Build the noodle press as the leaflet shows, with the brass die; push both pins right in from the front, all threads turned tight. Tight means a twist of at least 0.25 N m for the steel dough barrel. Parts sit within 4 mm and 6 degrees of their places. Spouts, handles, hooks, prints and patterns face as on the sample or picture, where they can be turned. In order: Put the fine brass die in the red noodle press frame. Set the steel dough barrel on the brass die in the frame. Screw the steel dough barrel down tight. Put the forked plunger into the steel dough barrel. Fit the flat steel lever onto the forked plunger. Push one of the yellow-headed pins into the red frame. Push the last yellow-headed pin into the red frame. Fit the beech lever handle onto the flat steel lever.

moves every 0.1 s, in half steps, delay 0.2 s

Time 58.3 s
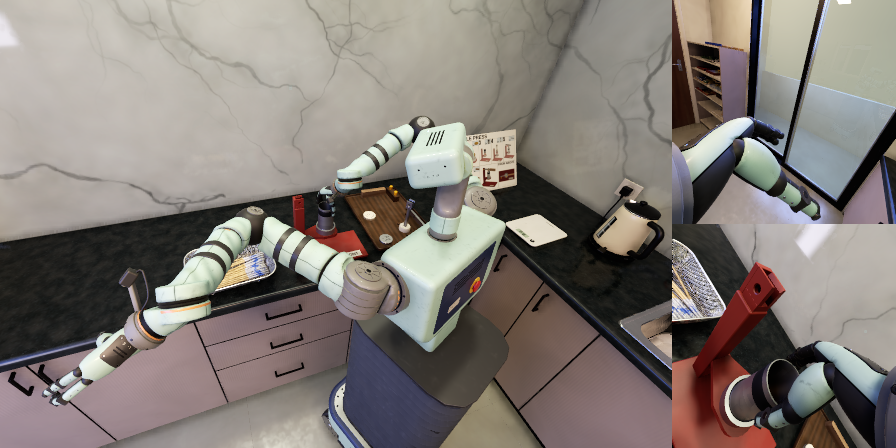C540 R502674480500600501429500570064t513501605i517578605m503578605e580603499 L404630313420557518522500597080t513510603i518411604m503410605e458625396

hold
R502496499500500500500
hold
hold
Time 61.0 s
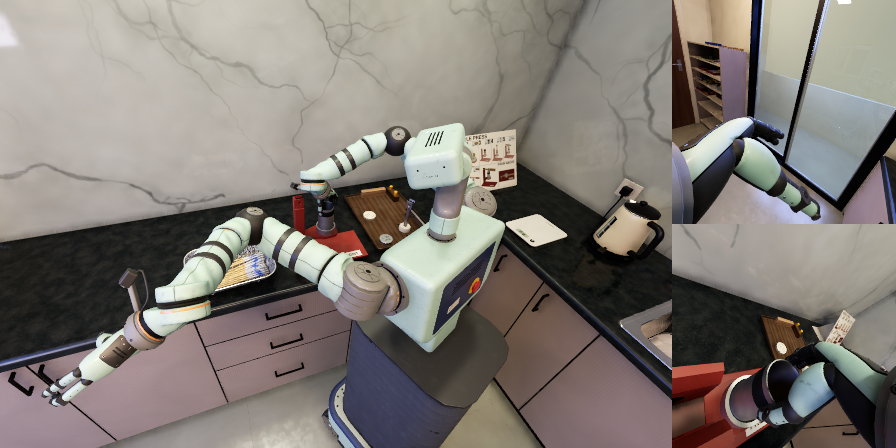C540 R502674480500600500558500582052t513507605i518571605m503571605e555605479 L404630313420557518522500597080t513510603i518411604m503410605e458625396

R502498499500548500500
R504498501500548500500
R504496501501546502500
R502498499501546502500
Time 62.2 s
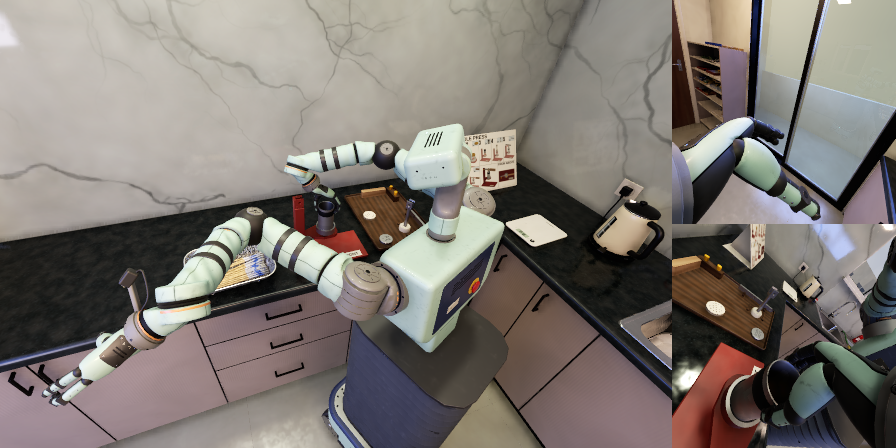C540 R501674480500600500599500488051t509507604i519571605m503571605e548616477 L404630313420557518522500597080t513510603i518411604m503410605e458625396

R504498501501518502500t510520498i498486498
R504498501500518500500
R504498501500518500500
R505498502500530500500
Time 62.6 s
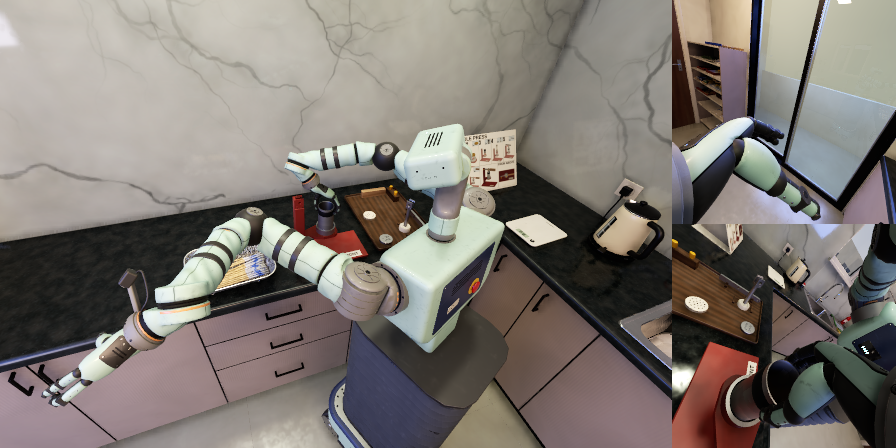C540 R501674480500600500597500476051t512507604i518571605m503571605e549618478 L404630312420557518522500597080t513510603i518411604m503410605e458625396

R505498502500542500500
R505498502500548500500
R504496501498546501500
R504498501498536501500
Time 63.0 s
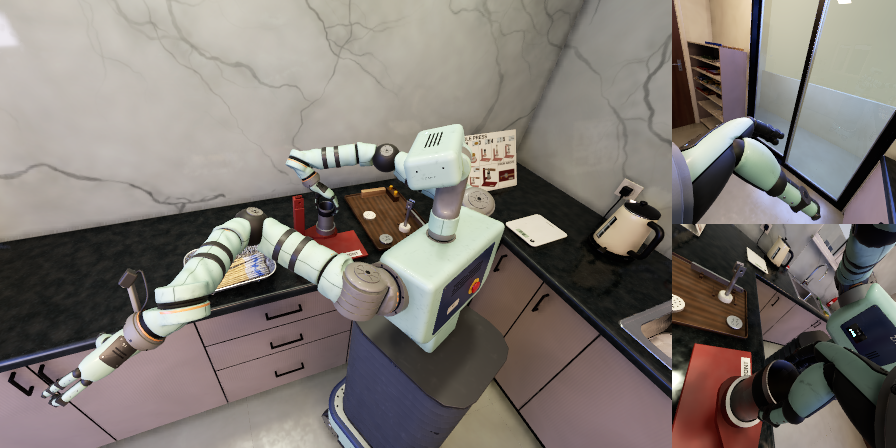C540 R501674480500600501587500450051t512507605i518571605m503571605e551621482 L404630313420557518522500597080t513510603i518411604m503410605e458625396

R504498499500526500500
R504496499500490500500
hold
hold
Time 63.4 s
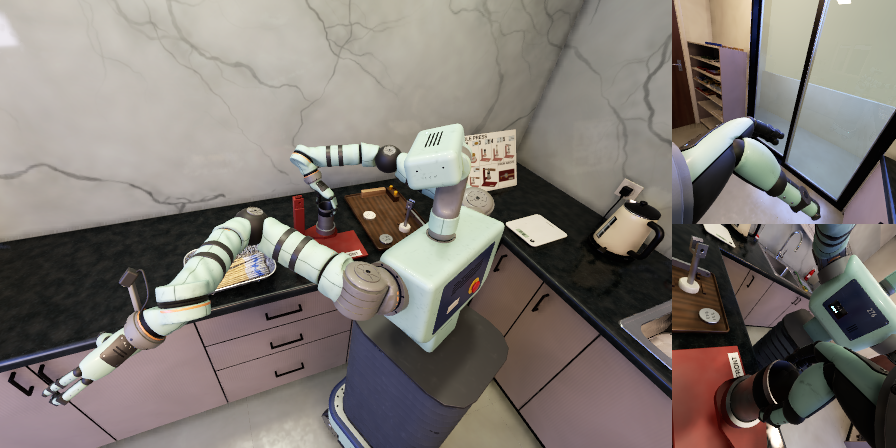C540 R501674480500600500578500437051t512507605i518571605m503571605e552622484 L404630313420557518522500597080t513510603i518411604m503410605e458625396

hold
Rt502520497i499485499
R507498502500506500500
R506498500500516500500t501519497m501494499
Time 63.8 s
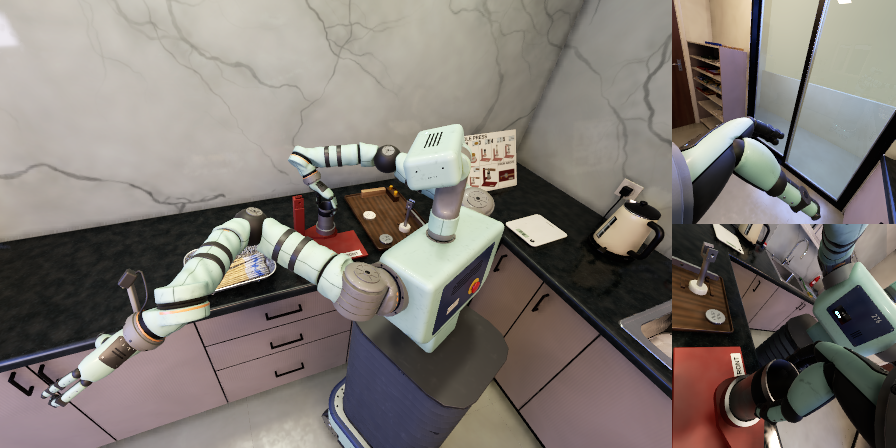C540 R501674480500600500582499443051t517507605i517572605m503571605e551622483 L404630312420557518522500597080t513510603i518411604m503410605e458625396

R506496500500520500500
hold
hold
hold
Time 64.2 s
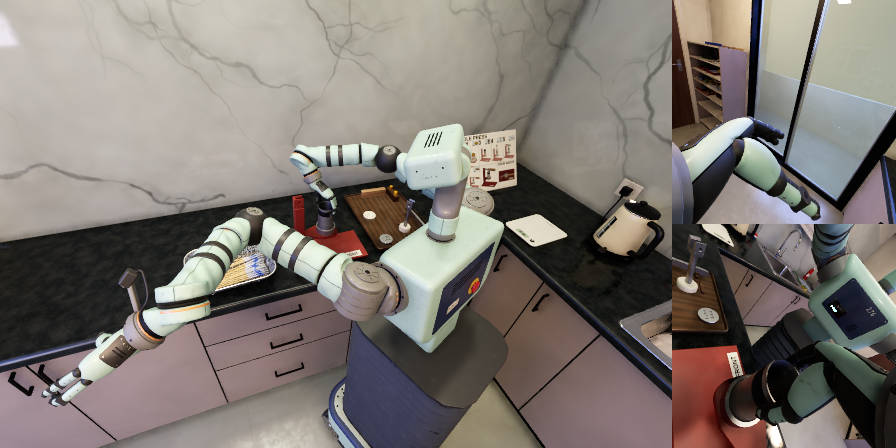C540 R501674480500600500576499435051t515507604i517572605m503571605e553623485 L404630313420557518522500597080t513510603i518411604m503410605e458625396

Rt501511500i500492500m501497500
Rt500501500i500499500m500499500
Rt500499500i500501500m500501500
Rt500499500i500502500m500502500
R504498501t500499500i500502500m500502500
Rt500498500i500502500m500503500
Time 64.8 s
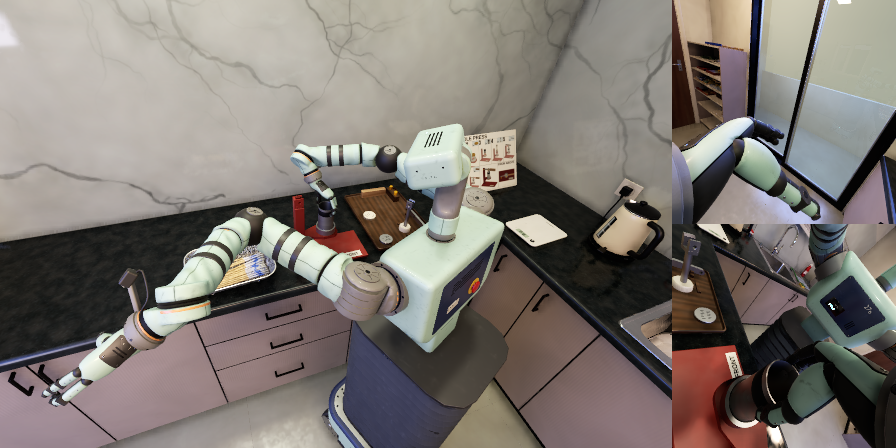C540 R501674480500600500576499435056t515505604i517574605m503572605e553623485 L404630313420557518522500597080t513510603i518411604m503410605e458625396

Rt500493500i500507500m500507500
Rt499494500i500506500
Ri501503500m501504500
Rt499499500
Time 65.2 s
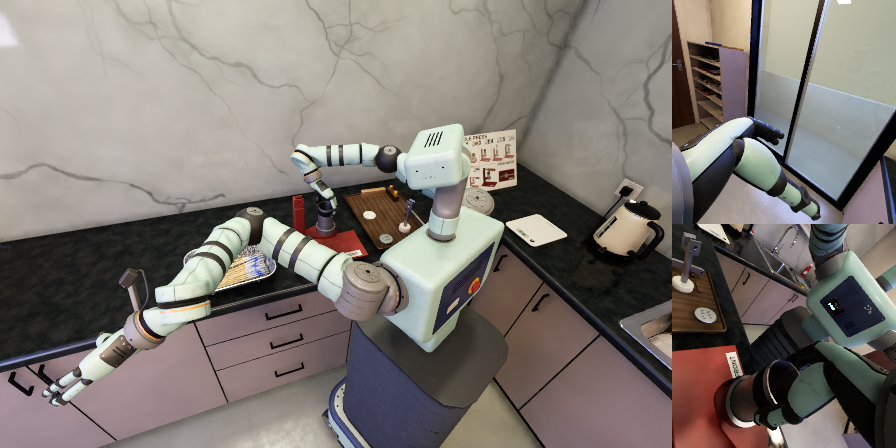C540 R501674480501600500576499435066t514500605i517580605m503578605e553623485 L404630313420557518522500597080t513510603i518411604m503410605e458625396

Rt499500500
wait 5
R506498498
hold
R506498498
hold
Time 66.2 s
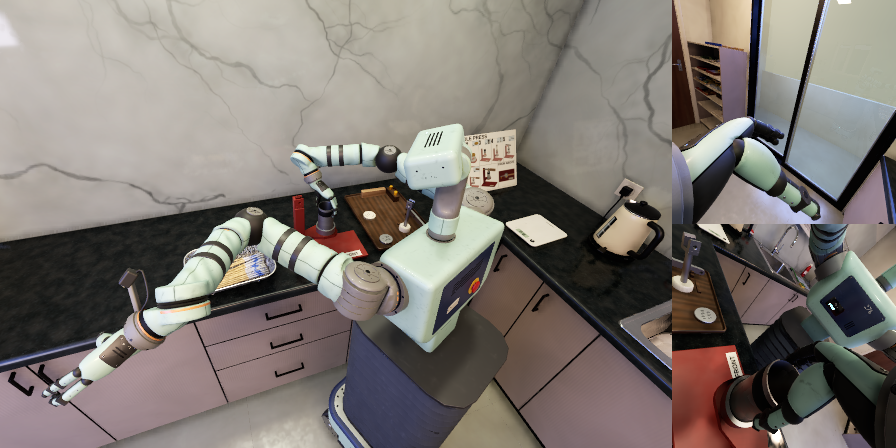C540 R501674480501600500576499435068t513499605i518579605m503579605e553623485 L404630313420557518522500597080t513510603i518411604m503410605e458625396

hold
R506498498501500502500t500502500i500498500m500498500
Rt500505501i500497501
Rt499502500i500499500
R504496501500496500500t500506500i500496500m500498500
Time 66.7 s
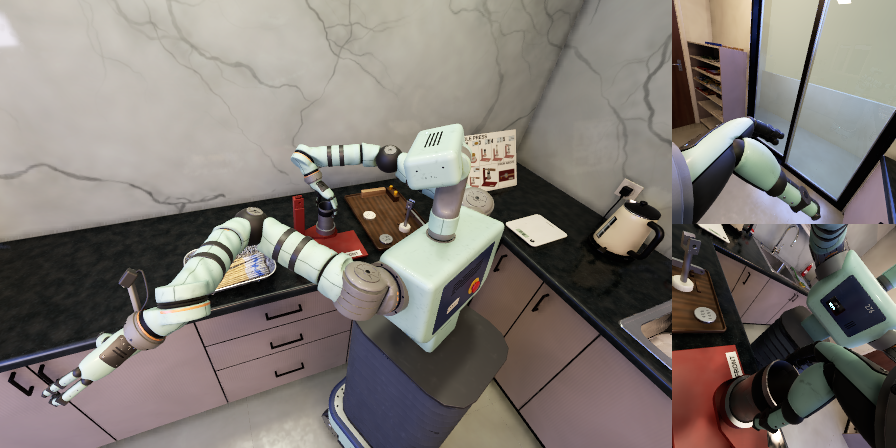C540 R502674480500600500576500435065t513500605i518578606m503578605e554623486 L404630313420557518522500597080t513510603i518411604m503410605e458625396

R504496501500478500500t500513500i500492500m500496500
R506498500500456500500t500498500i500501500m500501500
R506498498503430501500m500502500
R506496498503410501500t499494499m500502500
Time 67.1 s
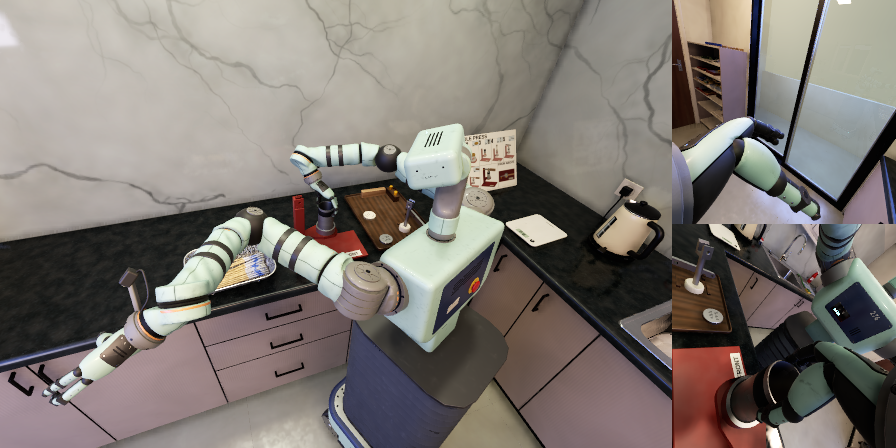C540 R502674480500600500586500448056t514506605i518573606m504575605e551621483 L404630313420557518522500597080t513510603i518411604m503410605e458625396

R506496498500420500500t499497500
R506496498499442498500t499499500
R504498501500468500500
Rt500501500
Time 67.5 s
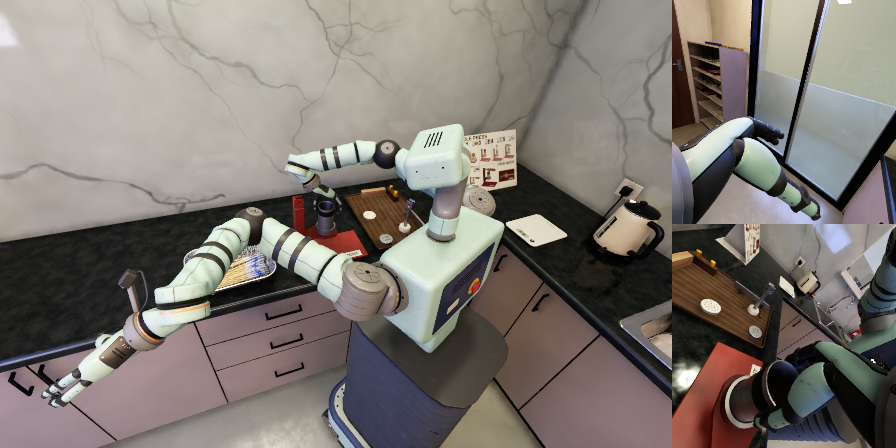C540 R502674480500600500600500505065t513500605i518577606m503577605e549614477 L404630312420557518522500597080t513510603i518411604m503410605e458625396

hold
hold
Rt500501500i500499500m500497500
R503496497t500506500i500493500m500495500
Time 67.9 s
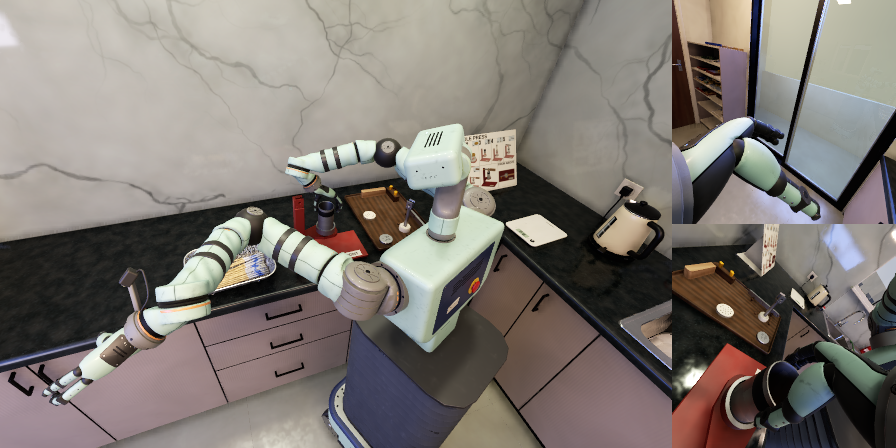C540 R502674480500600500600500507064t513501605i518577606m503577605e549614477 L404630313420557518522500597080t513510603i518411604m503410605e458625396

Rt500510500i500490500m500495500
R504498499500504500500i500497500m500495500
R504498499500518500500t500497500i500502500m500495500
R504498499500530500500t500502500i500498500m500499500
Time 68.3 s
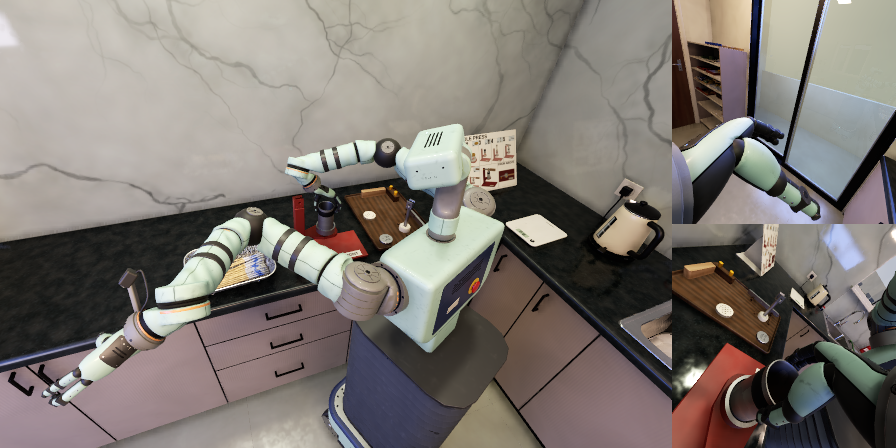C540 R502674480500600500600500504054t512505605i518573606m504572605e549614476 L404630313420557518522500597080t513510603i518411604m503410605e458625396

R504496501500528500500t501511499i499491499m500498499
R504496501500520500500t501521498i499486499m500494499
R504498499500514500500t502522498i499486499m500493499
R504498499500514500500t504523497i499485498m500491499
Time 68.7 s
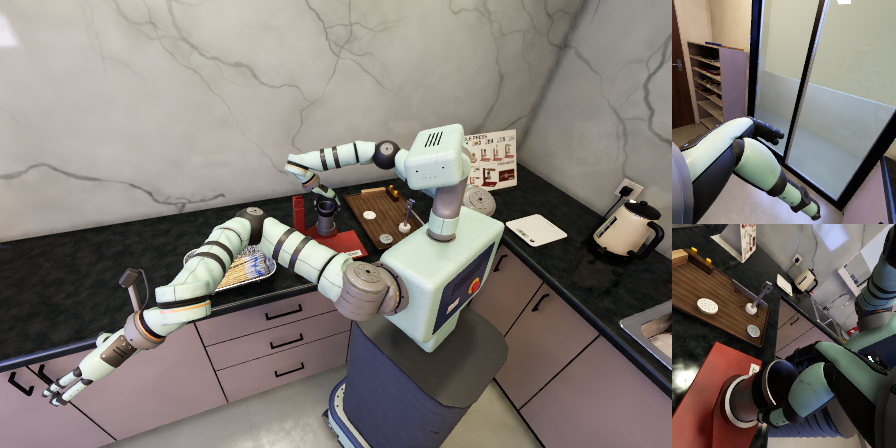C540 R502674480500600500599500487052t511507605i518571605m504571605e549616477 L404630313420557518522500597080t513510603i518411604m503410605e458625396

R506496498501514502500i499484498
R506496498501514502500t506522497
R504498499500496500500
hold
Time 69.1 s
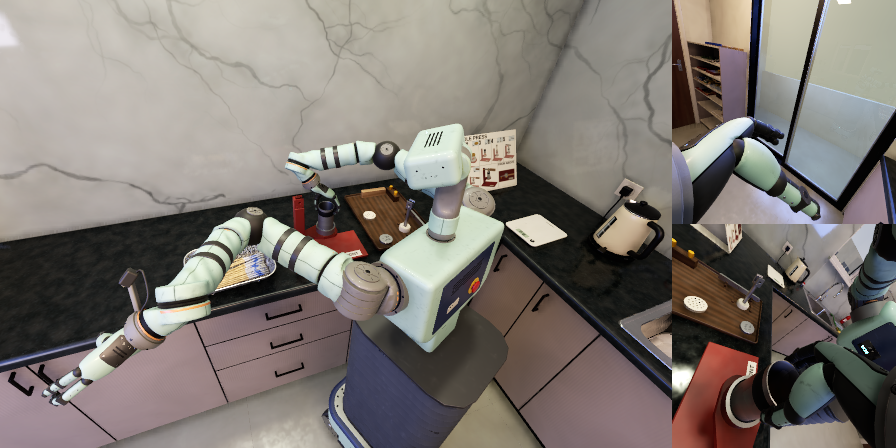C540 R502674480500600500597500478051t508507604i519570605m504571605e549617478 L404630313420557518522500597080t513510603i518411604m503410605e458625396

Rt508523497
hold
hold
R504498501500514500500
R504498499500524500500
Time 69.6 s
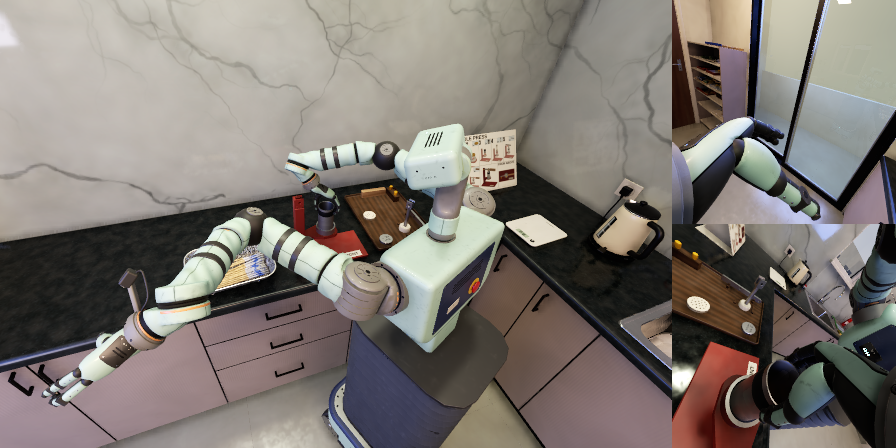C540 R502674480500600500598500482051t510507604i519570605m504570605e549616477 L404630313420557518522500597080t513510603i518411604m503410605e458625396

Rt509523497
R504496501500508500500
R504496501500504500500t512523497i497485498m500491498
hold
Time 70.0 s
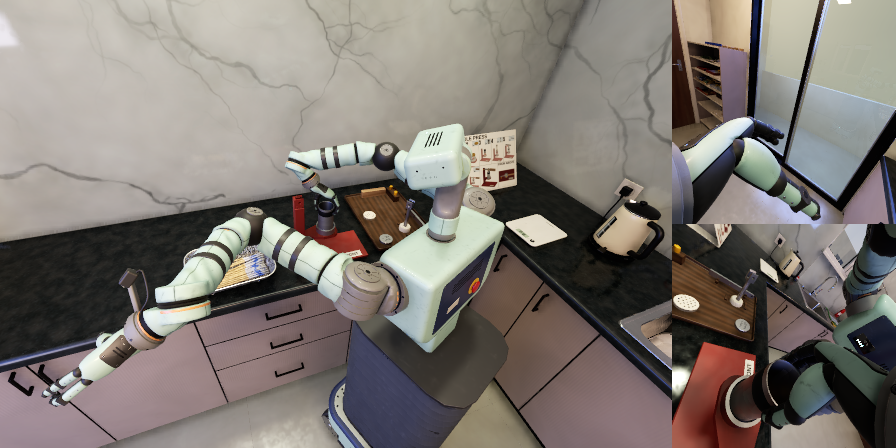C540 R502674480500600500596500472050t508507604i520570605m503570605e549617478 L404630313420557518522500597080t513510603i518411604m503410605e458625396

Rt510517499i497488499m500493499
Rt503506500i499496500m500498500
Rt500499500i500501500m500501500
Rt500499500m500501500
Rt500498500i500502500m500502500
Rt500498500i500502500m500502500
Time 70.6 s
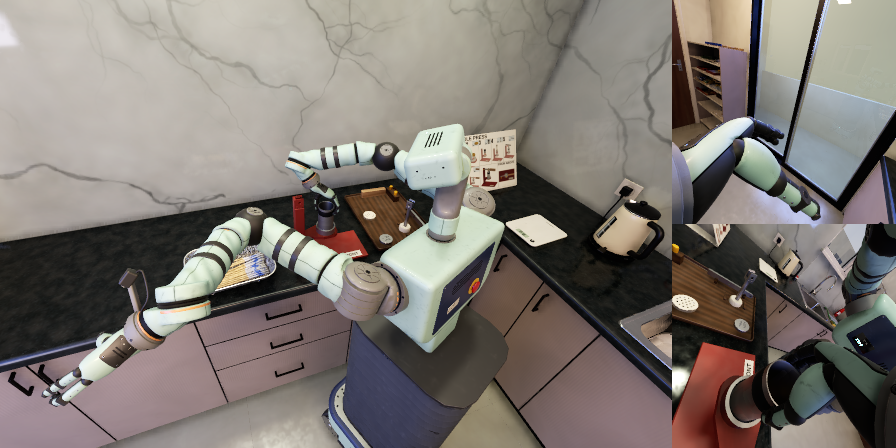C540 R502674480500600500596500472054t508505604i519572605m503572605e549617478 L404630313420557518522500597080t513510603i518411604m503410605e458625396

Rt501495500i500506500m500506500
Rt503494500i499507500m500507500
Rt504496500i499505500
Ri499502500
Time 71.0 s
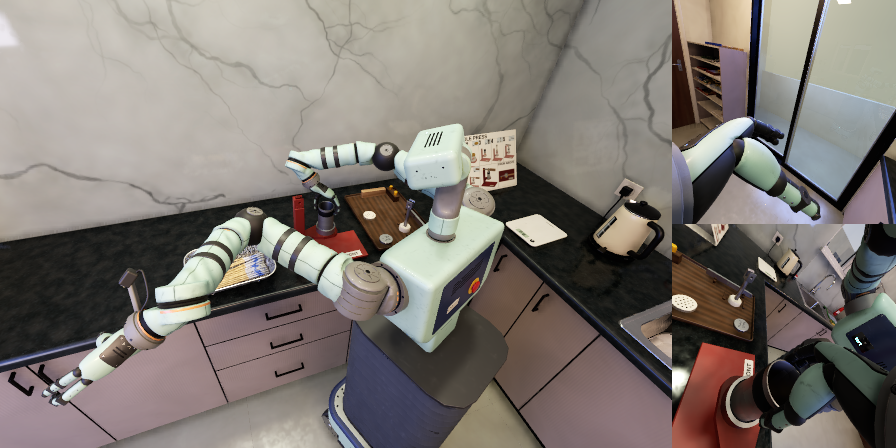C540 R501674480500600500596500471064t509501604i519578606m503577606e549617478 L404630313420557518522500597080t513510603i518411604m503410605e458625396

Rt502499500i499500500
hold
Rt501500500
Rt501500500
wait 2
R506492498
R506482498
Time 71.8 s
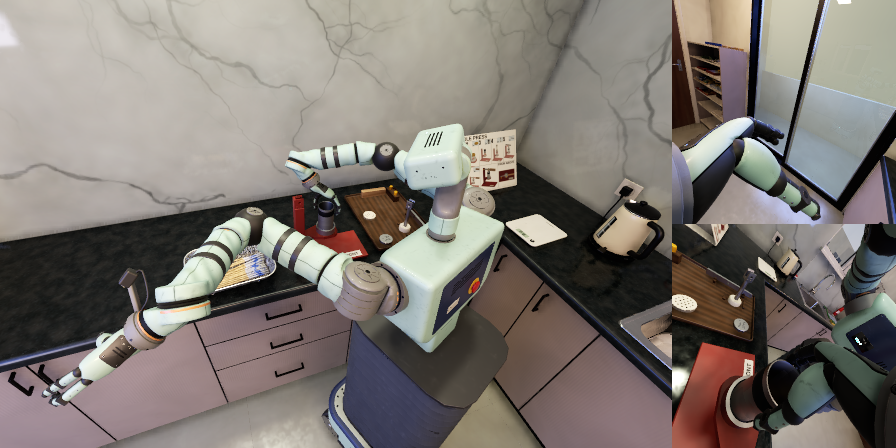C540 R501674480500600500596500471068t512499604i518580605m503580606e549617478 L404630313420557518522500597080t513510603i518411604m503410605e458625396

R509468501498498501500
R515458505496496501500
R533452514492490503500
R551454524486482503500
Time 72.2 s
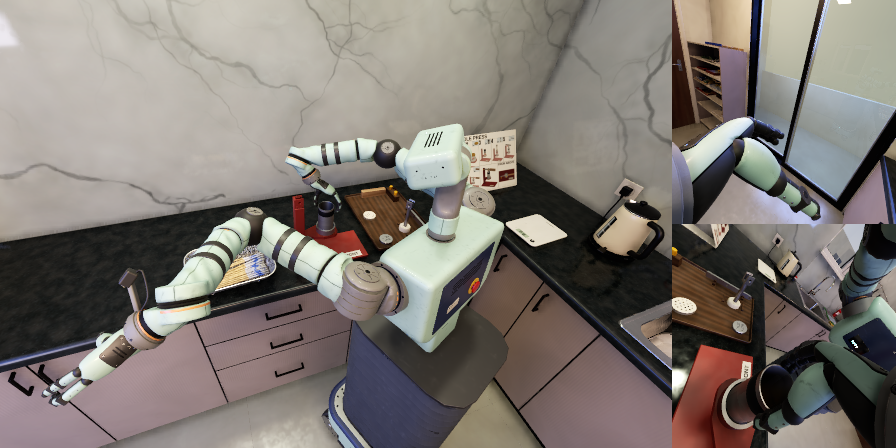C540 R502668480500600499596500473068t513499604i518580605m503580606e550613478 L404630313420557518522500597080t513510603i518411604m503410605e458625396

R572468534478474504500
R586484544474468503500
R595498547470464500500
R598508548468464499500
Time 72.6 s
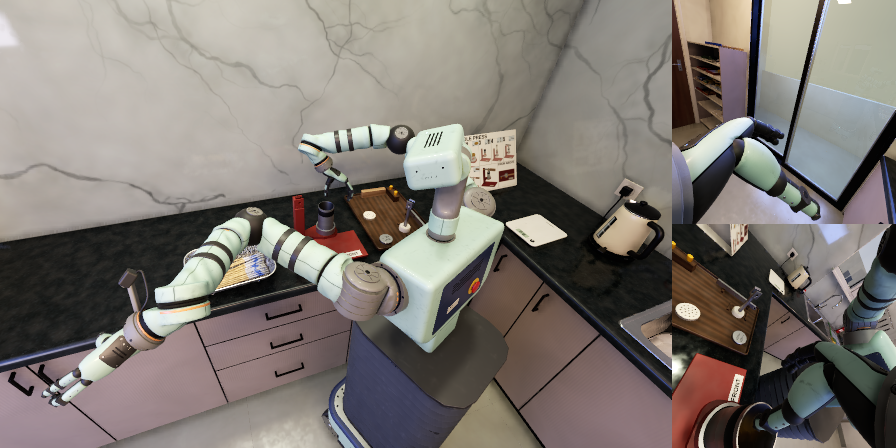C540 R519661488499598481600500494068t513499604i518580605m503580606e564604488 L404630313420557518522500597080t513510603i518411604m503410605e458625396

R596518548469464496500
R593522547470462494500
R593524547470462494500
R596526548469462492500
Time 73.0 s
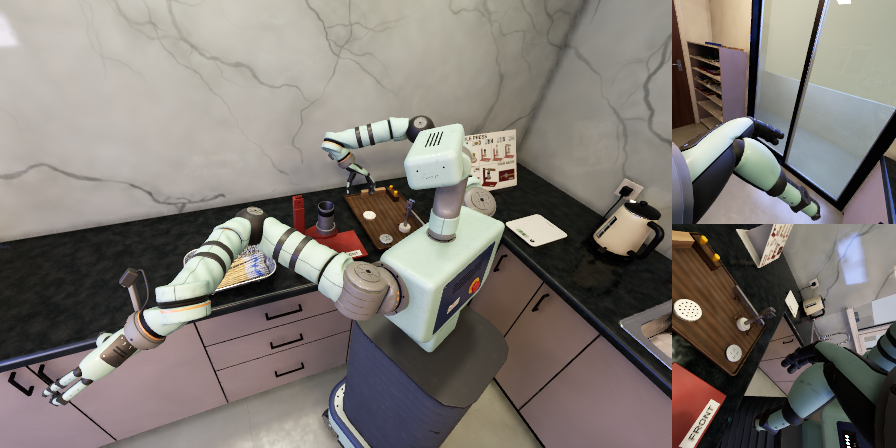C540 R537665497508592462598500519068t513499604i518580605m503580606e579601497 L404630313420557518522500597080t513510603i518411604m503410605e458625396

R593530547473462489500
R591532546474464486500e526508514
R591534546473464484500
R589538547475464483500
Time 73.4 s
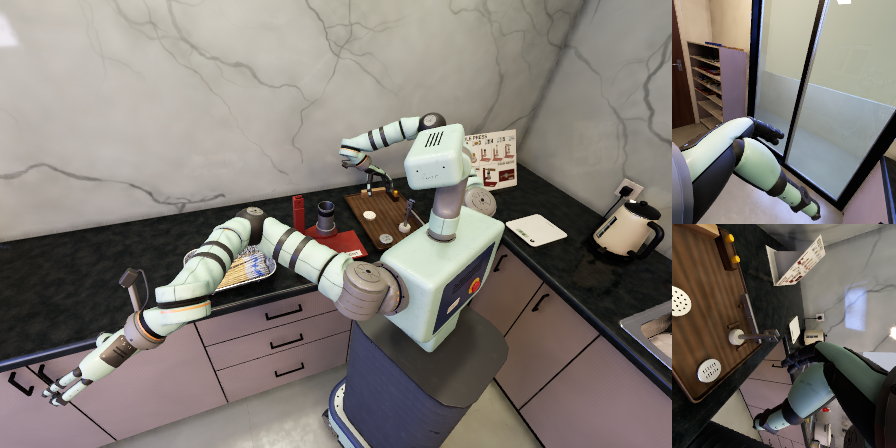C540 R560672508530579446588500548068t513499604i518580605m503580606e588601500 L404630313420557518522500597080t513510603i518411604m503410605e458625396

R586540544479464482500
R583540540481466483500
R572536534484470485500
R556530527487476488500e509526514
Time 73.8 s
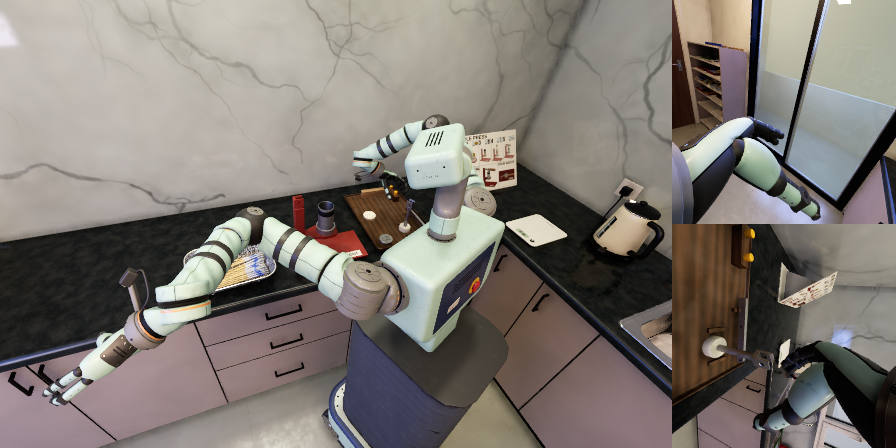C540 R577679516550566444574500567068t513499604i518580605m503580606e592604503 L404630313420557518522500597080t513510603i518411604m503410605e458625396

R538520516492484490500e510522511
R524510508496490495500e507516508
R512504504
hold
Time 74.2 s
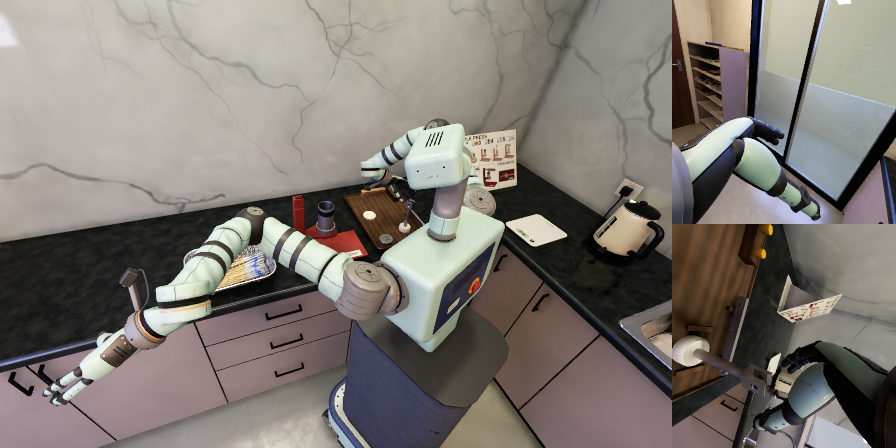C540 R586684520562557447565500576068t513499604i518580605m503580606e595607505 L404630313420557518522500597080t513510603i518411604m503410605e458625396

hold
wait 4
R500496500
hold
R501498497
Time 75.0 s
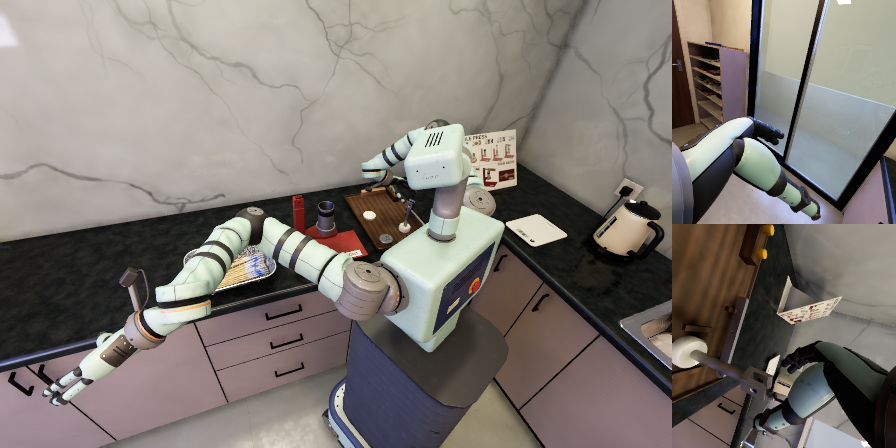C540 R586685521562558447565500576068t513499604i518580605m503580606e595608505 L404630313420557518522500597080t513510603i518411604m503410605e458625396

hold
hold
R506506498t500503500i500498500m500498500
R509514495t500509500i500492500m500492500
R510518492t500513500i500489500m500488500
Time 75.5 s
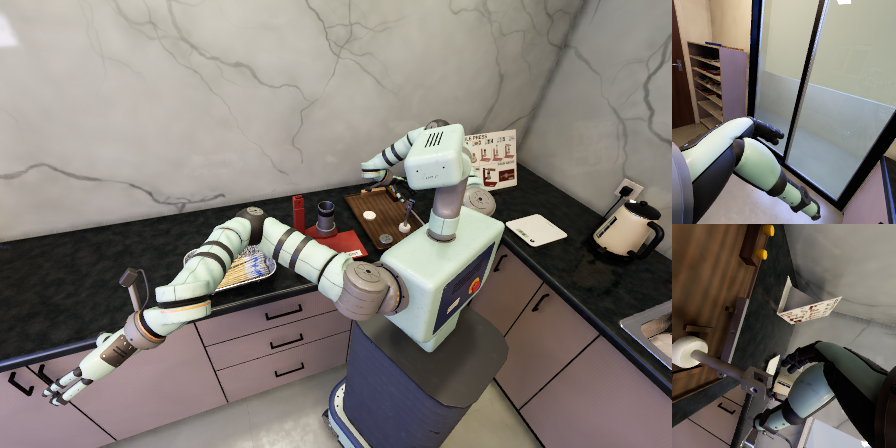C540 R586685521562558447565500576067t513500604i518579605m503580606e595608505 L404630313420557518522500597080t513510603i518411604m503410605e458625396

R510522492t500512500i500489500m500488500
R510522492t500511500i500489500m500488500
R510522492500500500500t500511500i500488500m500488500
R511520494t500510500i500487500m500487500
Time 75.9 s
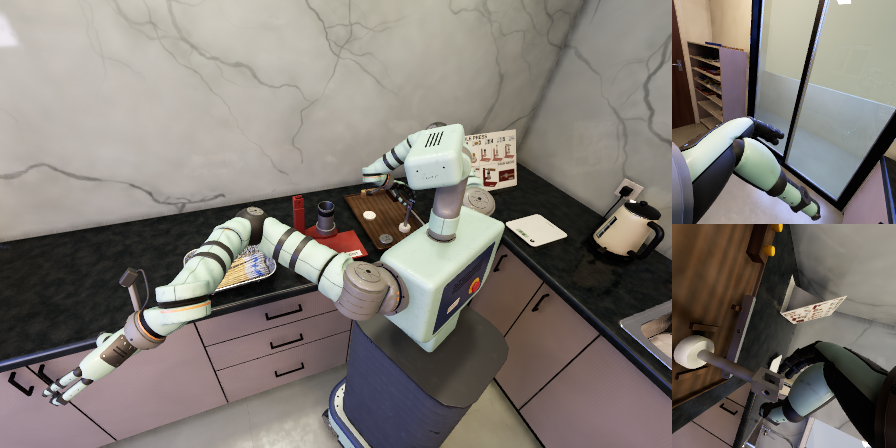C540 R588691519562557447565500576037t513515604i518564606m503564606e595611506 L404630313420557518522500597080t513510603i518411604m503410605e458625396

R509516495t500510500i500488500m500488500
R507510495t500509500i500493500m500494500
R505506496t500503499i500496499m500498499
Rt502513495i499490496m501495497
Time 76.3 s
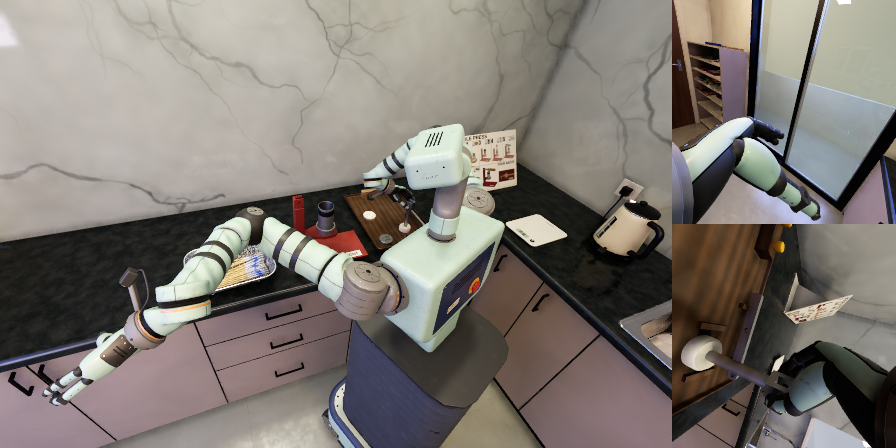C540 R589694518563557447565500576020t512522605i518554606m503554606e596614507 L404630313420557518522500597080t513510603i518411604m503410605e458625396

Rt503523491i499484493m501492495
Rt504526490i499483493m500491496
Rt504526490i500483493
Rm500491497
hold
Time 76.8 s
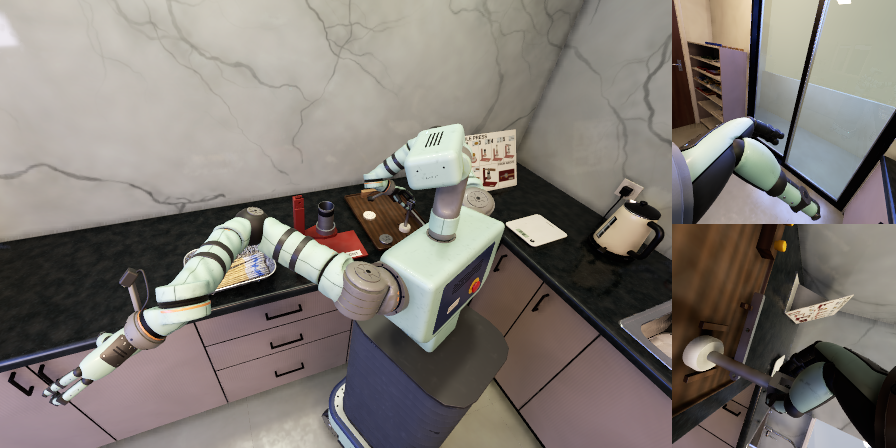C540 R590695518562557447565500576017t512523604i519553605m503553605e596614508 L404630313420557518522500597080t513510603i518411604m503410605e458625396

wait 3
R502494499
R501488497
R501476497500504500500
R501466497500512500500
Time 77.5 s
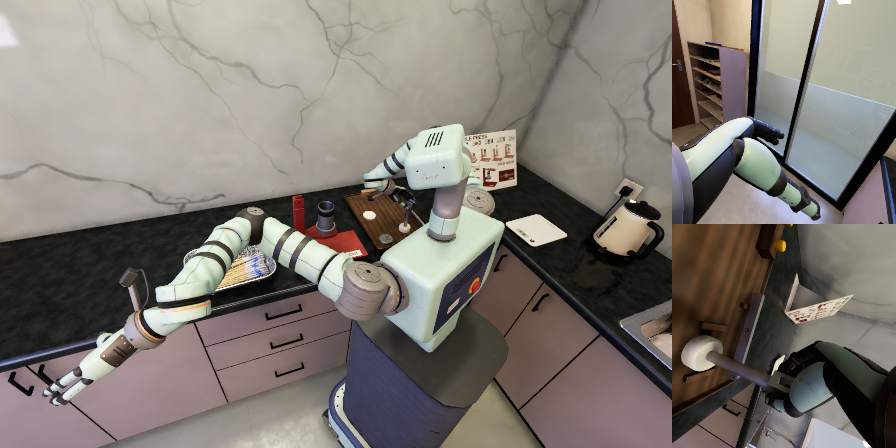C540 R589693518562557447565500576017t513523604i520553605m503553605e596614507 L404630313420557518522500597080t513510603i518411604m503410605e458625396

R499458498500524500500
R495452498500536500500
R490454497500548500500
R490458495500556500500
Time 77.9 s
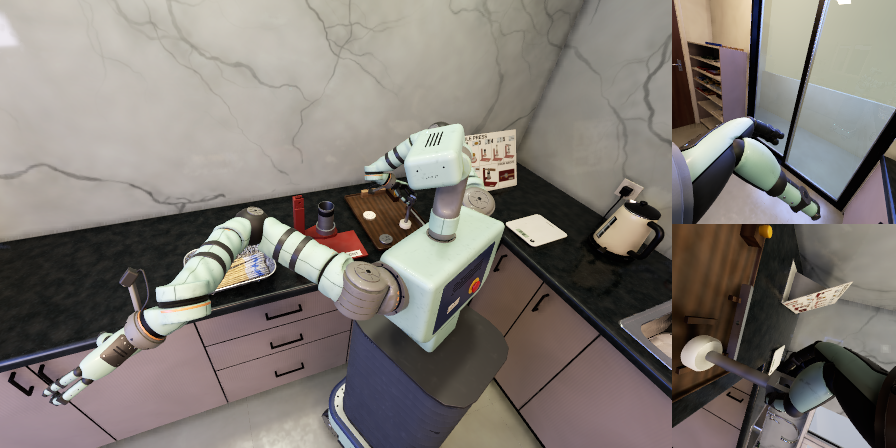C540 R588686517552557437577500564017t513523604i520553605m503553605e597609506 L404630313420557518522500597080t513510603i518411604m503410605e458625396

R487458494500560500500
R484456491500560500500e506496500
R478456487500560500500e507498502
R475454483499560498500e511496500
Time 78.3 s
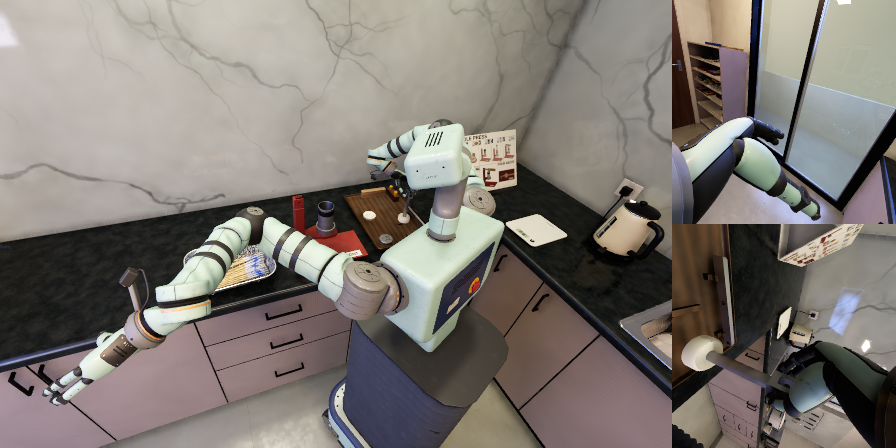C540 R584677516520558421597500525017t513523604i520553605m503553605e599607506 L404630313420557518522500597080t513510603i518411604m503410605e458625396

R469452479500560500500e520494501
R462450477500560500500
R454448472498560501500
R445446466498560501500
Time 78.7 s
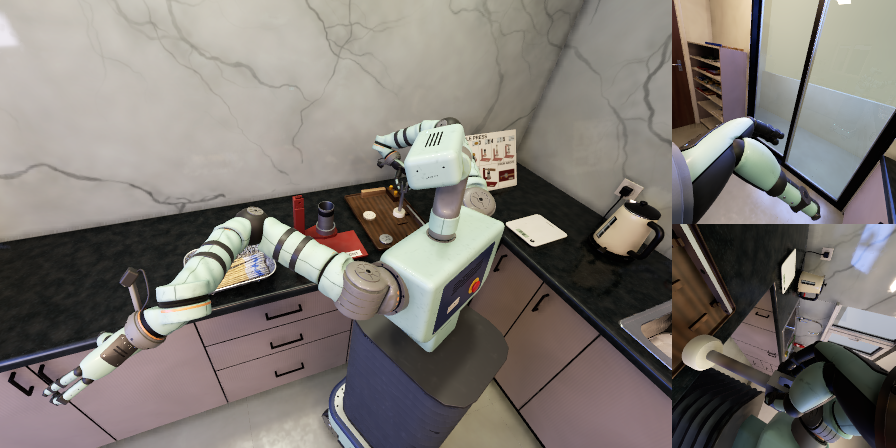C540 R575667512483558420598500479017t514523604i520553605m503553605e605605505 L404630313420557518522500597080t513510603i518411604m503410605e458625396

R440444464500558500500e561516504
R433442460500554500500
R423440457498552501500
R416440456499548503500
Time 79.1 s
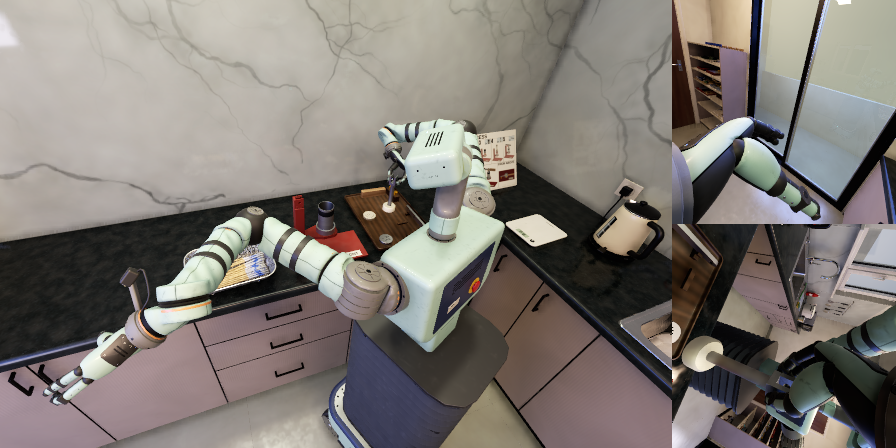C540 R561656506452558435580500440017t514523604i520553605m503553605e618608506 L404629313420557518522500597080t513510603i518411604m503410605e458625396

R414444455501542502500
R414448455500536500500
R414450455498532501500e473472490
R411450453501528502500
